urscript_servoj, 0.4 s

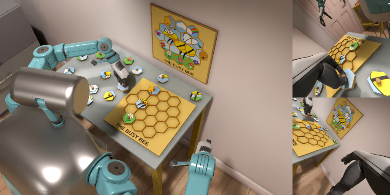R joints 76 119 -54 135 103 -51 7, 379 -404 192, 0 0 -100, 97 26 0, 96, tips 15 -12 123, 21 106 124, 4 106 125. L joints 93 41 -79 88 109 -69 -52, 548 138 82, 0 1 -100, 6 100 1, 1, tips 15 -34 124, 17 -56 126, 6 -44 65. Torso joints 169. Base. Camera -13 -525 1104, 44 40 -80, 62 -78 -5
servoj([1.3336, 2.0811, -0.9418, 2.3598, 1.7986, -0.8815, 0.1144]) # right
rq_move(0) # right
set_thumb([0.015, -0.012, 0.123]) # right
set_index([0.021, 0.106, 0.124]) # right
set_middle([0.004, 0.106, 0.125]) # right
servoj([1.6252, 0.7198, -1.3748, 1.5384, 1.8983, -1.2073, -0.9107]) # left
rq_move(253) # left
set_thumb([0.015, -0.034, 0.124]) # left
set_index([0.017, -0.056, 0.126]) # left
set_middle([0.006, -0.044, 0.065]) # left
set_torso([0.169])
set_base([0.000, 0.000, 0.0000])

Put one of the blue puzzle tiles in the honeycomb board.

servoj([1.3310, 2.0793, -0.9446, 2.3600, 1.7939, -0.8789, 0.1164]) # right
servoj([1.6544, 0.7889, -1.4693, 1.9015, 1.3196, -0.9621, 0.2008]) # left
rq_move(255) # left
set_thumb([0.016, -0.043, 0.121]) # left
set_index([0.018, -0.045, 0.122]) # left
set_middle([0.006, -0.045, 0.064]) # left
